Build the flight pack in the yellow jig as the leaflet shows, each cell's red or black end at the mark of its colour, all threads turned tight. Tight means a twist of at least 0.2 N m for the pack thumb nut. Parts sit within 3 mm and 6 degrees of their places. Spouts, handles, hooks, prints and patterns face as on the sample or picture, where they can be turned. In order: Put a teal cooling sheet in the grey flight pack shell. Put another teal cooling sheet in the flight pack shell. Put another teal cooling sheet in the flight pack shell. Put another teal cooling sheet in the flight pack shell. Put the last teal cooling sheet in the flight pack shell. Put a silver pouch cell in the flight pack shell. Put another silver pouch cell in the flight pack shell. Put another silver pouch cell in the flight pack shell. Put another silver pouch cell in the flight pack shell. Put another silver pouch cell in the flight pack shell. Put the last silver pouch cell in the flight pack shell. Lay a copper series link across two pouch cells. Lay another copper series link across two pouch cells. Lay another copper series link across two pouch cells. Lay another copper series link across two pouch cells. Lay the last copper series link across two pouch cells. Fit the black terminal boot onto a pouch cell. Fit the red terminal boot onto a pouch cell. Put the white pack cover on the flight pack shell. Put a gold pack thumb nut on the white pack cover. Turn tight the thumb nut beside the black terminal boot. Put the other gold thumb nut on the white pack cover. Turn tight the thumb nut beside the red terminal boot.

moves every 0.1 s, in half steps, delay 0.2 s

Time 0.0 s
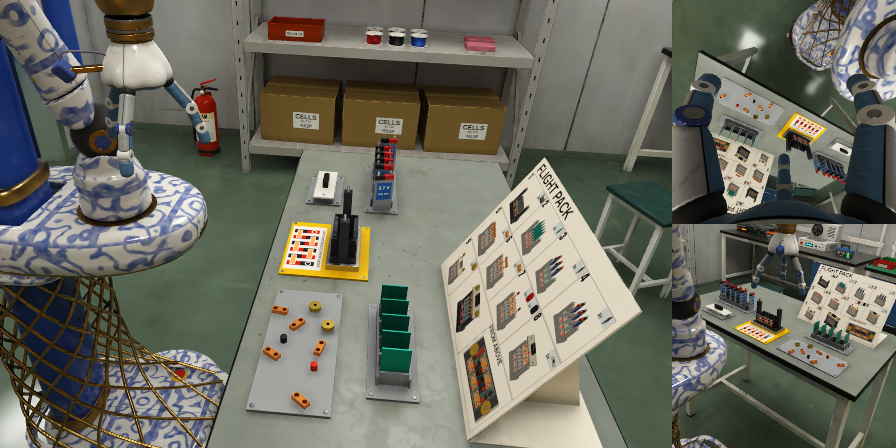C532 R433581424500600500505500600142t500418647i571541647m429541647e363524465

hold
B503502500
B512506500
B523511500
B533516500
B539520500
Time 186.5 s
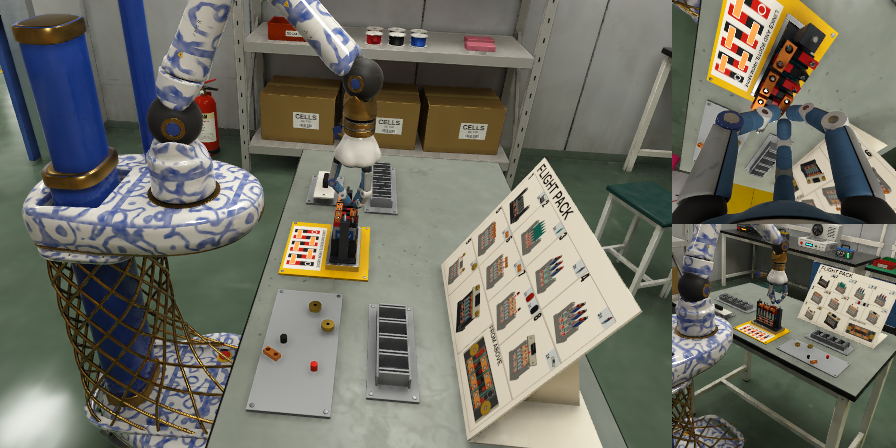C532 R513632480500600499600500494012t500485646i512507645m489506646e452525506

Rm499501500
R498498499t500497500i503502500m497502500
R495486492500498500500t500494500i505503500m495503500
R492472480500494500500
R480470454500482500500
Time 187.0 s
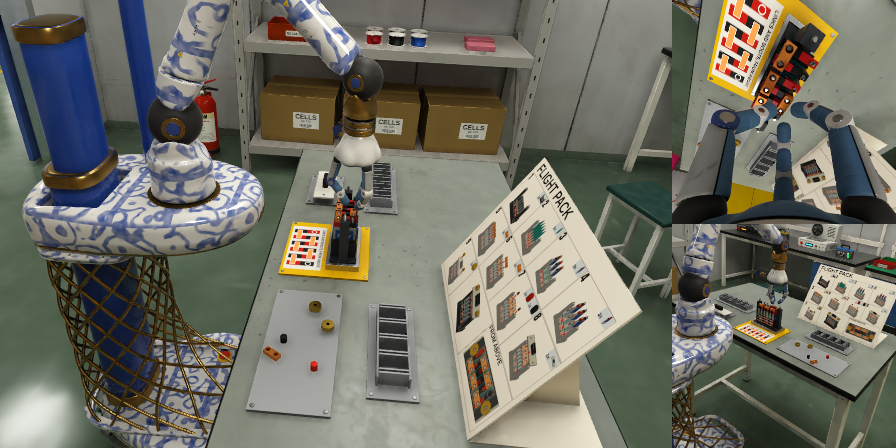C532 R513632480500600499600500494021t500481646i516509646m484509647e451525506

R468478429500472500500
R460494412500466500500
R457506405500464500500
R455516404500464500500
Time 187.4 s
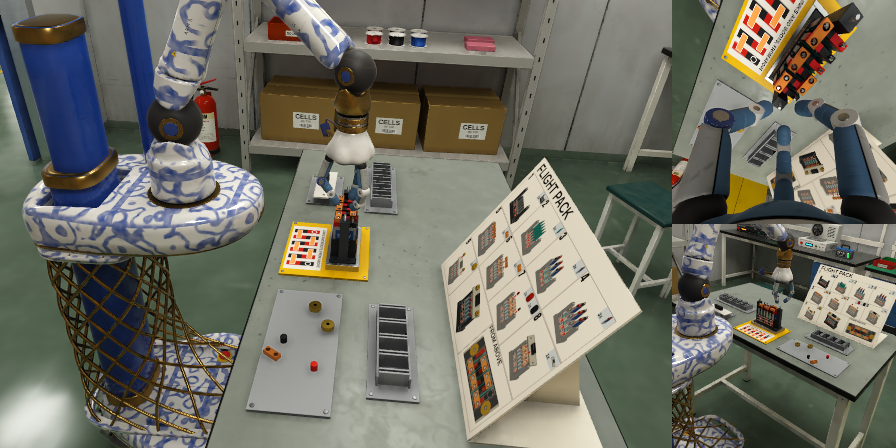C532 R508627469500600500600500508030t500477646i520511647m480511647e447523503

R455522404500464500500
R456526407499464502500
R458530408497464501500
R458534408498464499500
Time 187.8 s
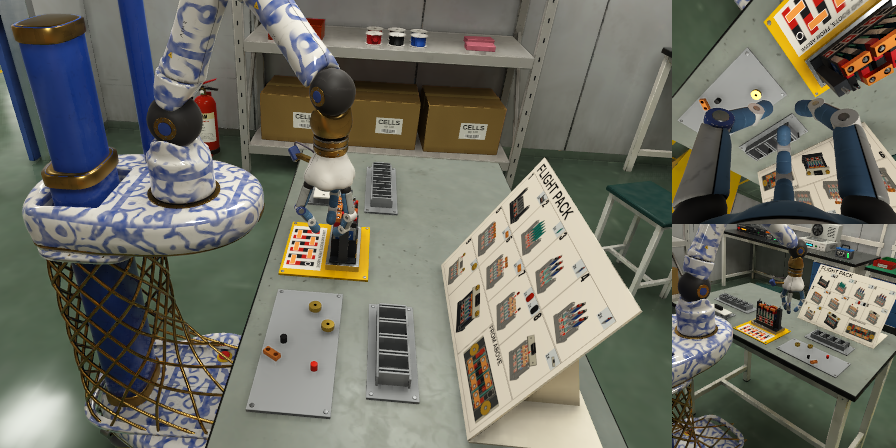C532 R499630448500600501594500534030t500477646i520511647m480511647e449524496

R457536409500466500500
R458540410499466502500
R462544413497466501500
R462550415498466499500e522534438
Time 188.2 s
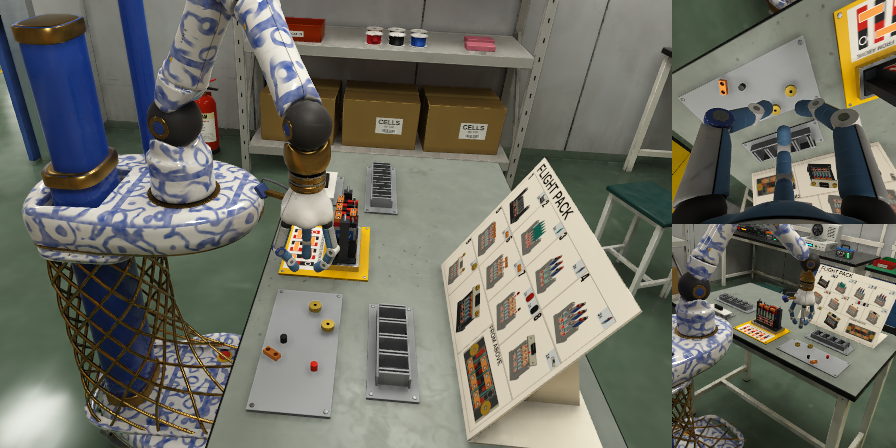C532 R490638429500600501582500557030t500477646i520511647m480511647e453528485

R463554418498468499500
R468560429498472499500
R472560444498478499500
R481552464498486499500
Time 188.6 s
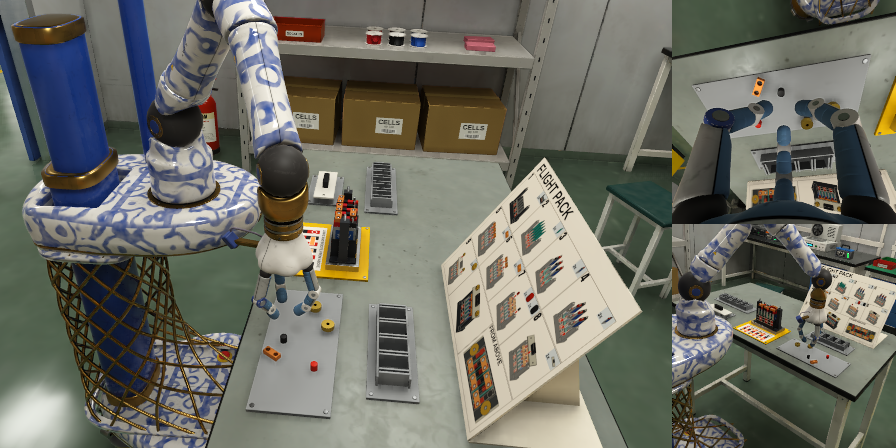C532 R483648412500600501567500574030t500477646i520511647m480511647e458535472

R490538482
R499520494497498501500
hold
R499500502500500500500
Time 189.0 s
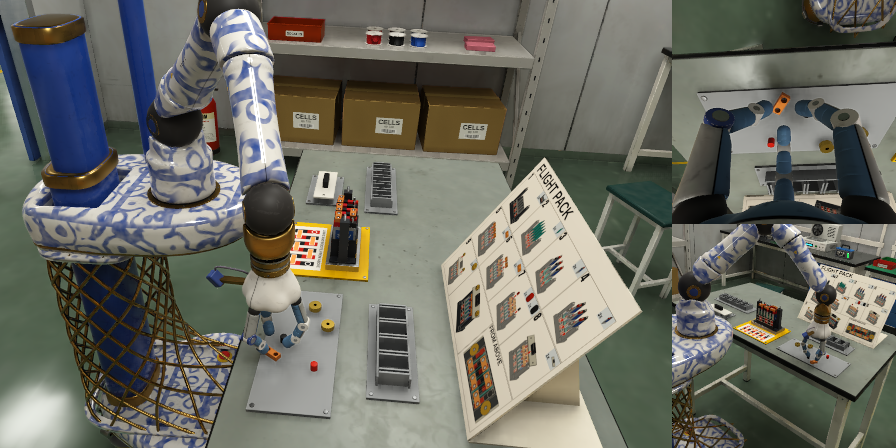C532 R479658405500600500560500580030t500477646i520511647m480511647e459542462

hold
hold
R500504500
R501512498
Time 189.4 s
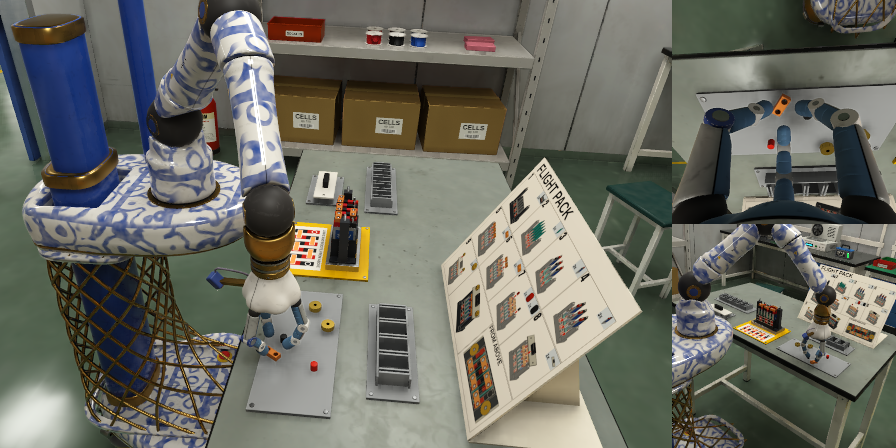C532 R479659405500600500560500580030t500477646i520511647m480511647e459542461

R501520498500502500500
R500524500
R501520503
R502514501
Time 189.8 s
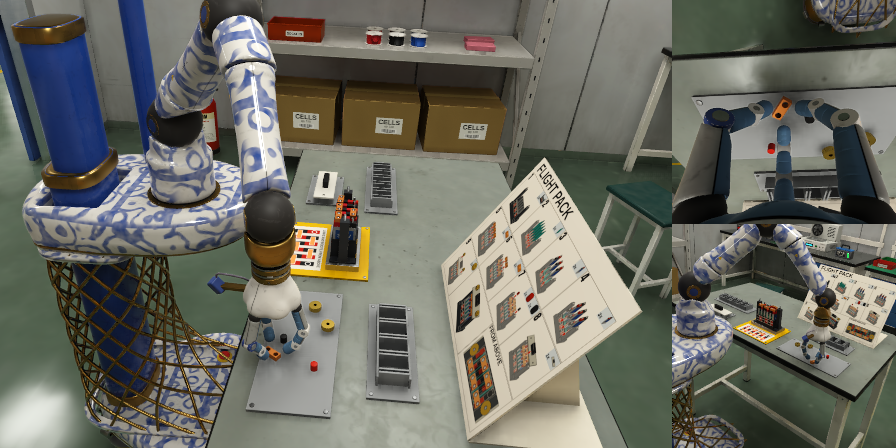C532 R479662405500600500560500580030t500477646i520511647m480511647e460543460

R500506500
hold
Rt500504500i496498500m504498500
hold
hold
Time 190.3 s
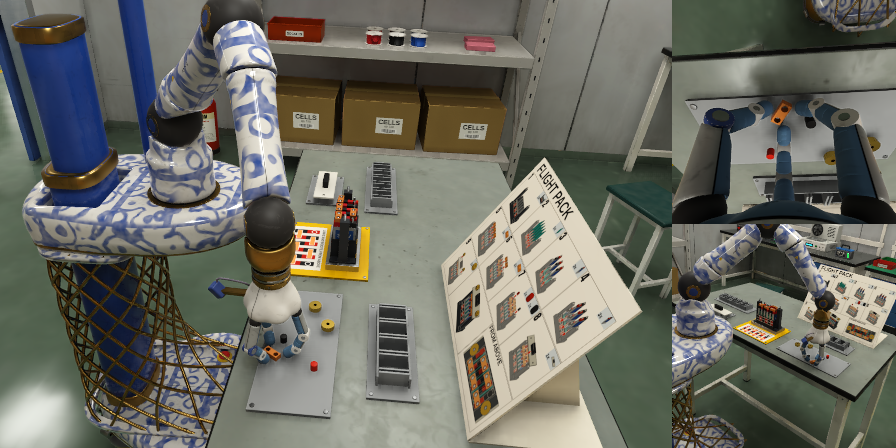C532 R479663405500600500560500580030t500477646i520511646m480511646e460544459

Rt500504500i496498500m504498500
hold
Rt500504500i497498500m503498500
Rt500499500i496498500m499500500
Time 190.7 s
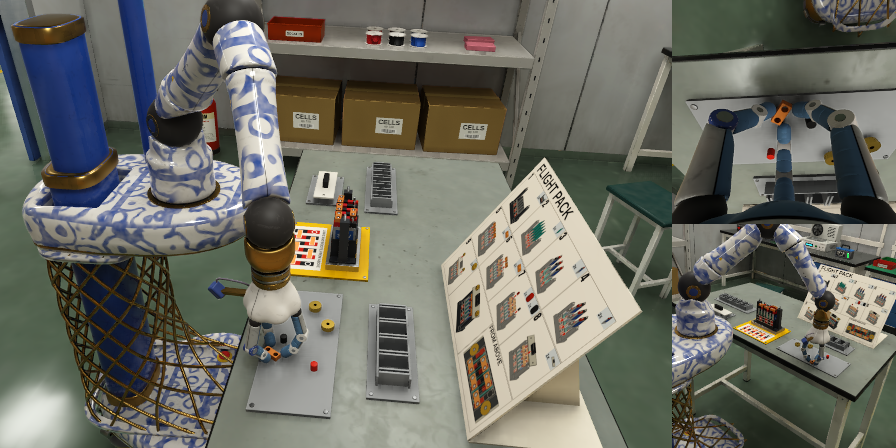C532 R479663405500600500560500580022t500481646i516509646m484509646e460544459

Rt500501500i499499500m501499500
Rt500503499i497498498m504497498
Ri498499499
R502502501i498498499
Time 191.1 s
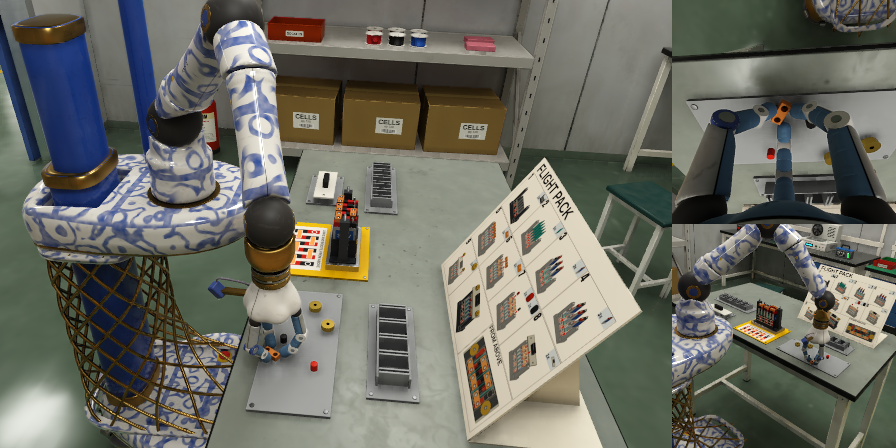C532 R479663405500600500560500580018t500482646i514508646m485509646e460544459

R501498503
R502488501
R500474500
R500472500
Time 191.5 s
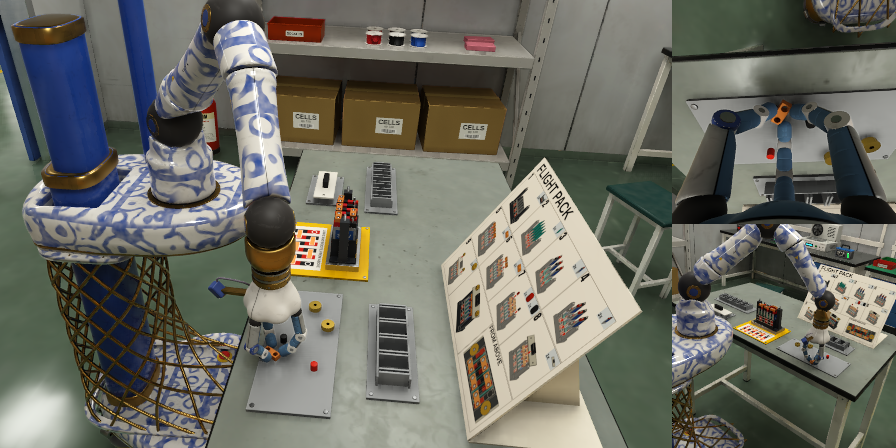C532 R479663405500600500560500580016t500482647i513508646m487508646e461544459

R500484500
hold
hold
hold
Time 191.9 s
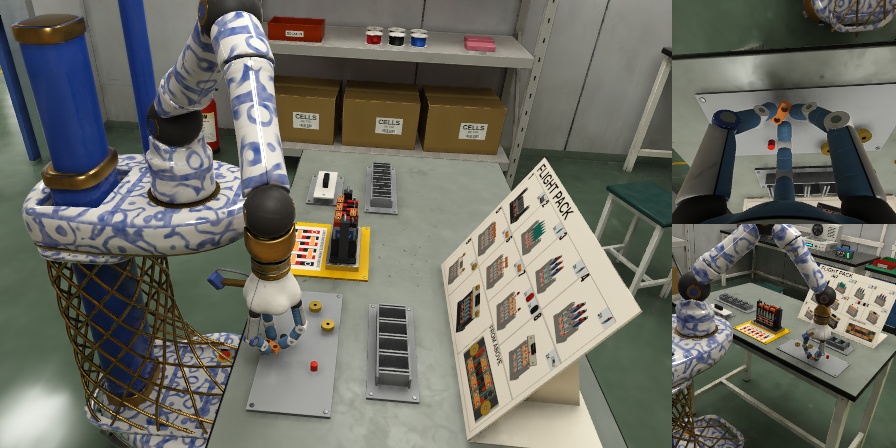C532 R479659405500600500560500580016t500482647i513508646m487508646e459542461

R504482512500504500500
R511464527499508502500
R522450550499516502500
R531444570500524500500
R538442585500528500500i498498499m501498500
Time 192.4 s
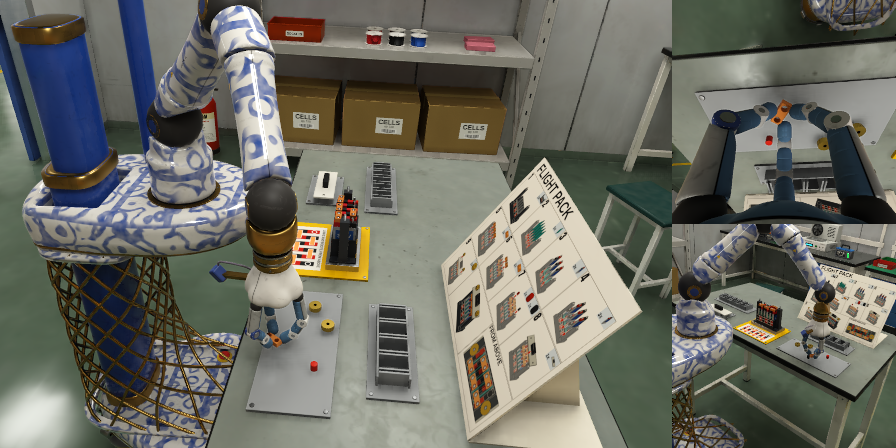C532 R480656407499600500563501578016t500482647i513508646m487508646e459540464

R541444591499530502500e493464579
R541448594501532503500e490468577
R542452597502532501500
R542454597502532501500
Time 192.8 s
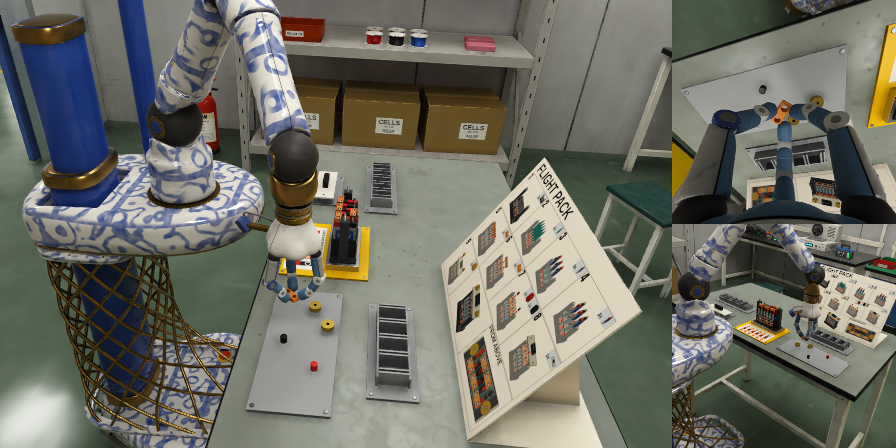C532 R487644424499600499576501564016t500482647i513508646m487508646e457531480

R544458598501532503500
R544460598501534503500
R542464599502534501500
R543468602502534501500
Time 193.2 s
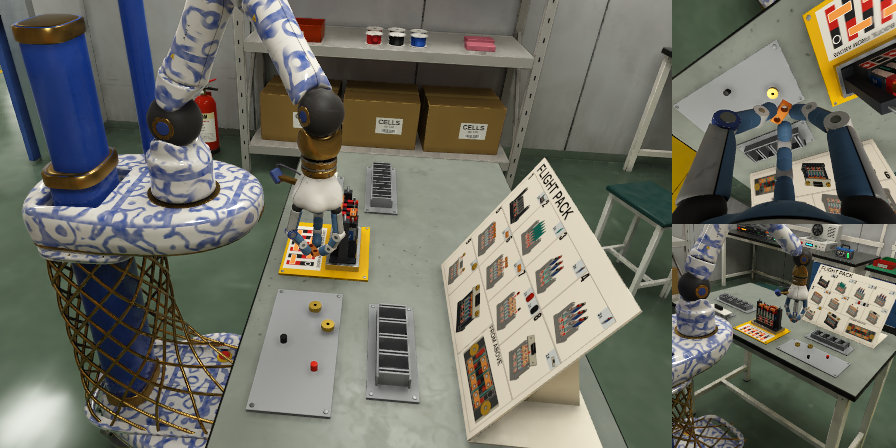C532 R496634444498600499589502545016t500482647i513508646m487508646e452525493

R545472603502534501500
R545480603502536501500
R543490602502536501500
R542508597500532500500
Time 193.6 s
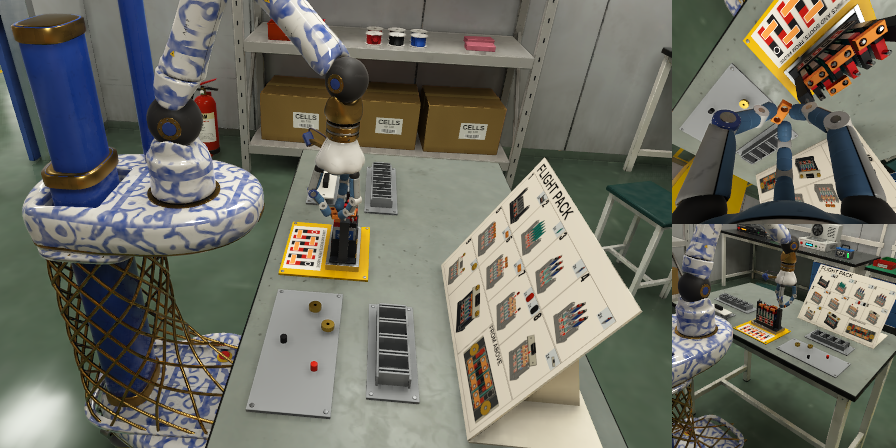C532 R505627466497600499598503521016t500482647i513508646m487508646e448523502

R536526583500528500500
R523538553502518501500
R511536524503510499500t500504498i500497499m501497499
R503522507
